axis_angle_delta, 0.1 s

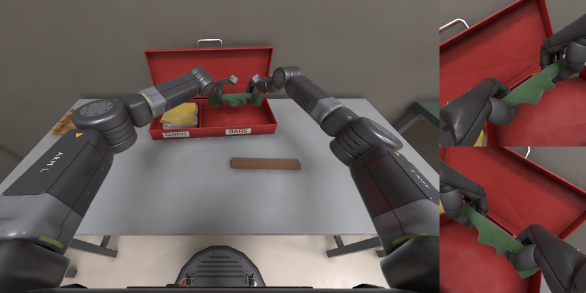R 724 -132 952, 8 25 -96, 95 27 15, 0, tips 19 43 121, 16 62 125, 4 51 122, -12 53 119, -27 54 109. L 715 -9 951, 13 -23 -96, -99 8 -15, 1, tips 18 -43 121, 19 -65 125, 4 -54 122, -12 -53 120, -28 -58 109. Base. Head 0 49. Camera 88 -1 1396, 64 0 -77, 0 -100 0

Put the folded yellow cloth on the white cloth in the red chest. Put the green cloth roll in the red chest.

right position: 1.0 0.0 -1.4; rotation: -0.06 -0.88 -0.47 0.7; thumb: 0.1 2.8 -1.5; index: 0.4 -2.5 -0.9; middle: 0.0 -0.2 -0.1; ring: 0.0 0.0 0.0; little: 0.0 0.0 0.0
left position: 1.1 0.1 -1.4; rotation: 0.20 -0.93 0.30 0.3; gripper: 0.0; thumb: 0.2 -2.6 -1.5; index: 0.1 2.4 -0.8; middle: 0.0 0.3 -0.1; ring: 0.0 0.1 -0.1; little: 0.0 0.0 0.0
base: 0.0 0.0 0.0
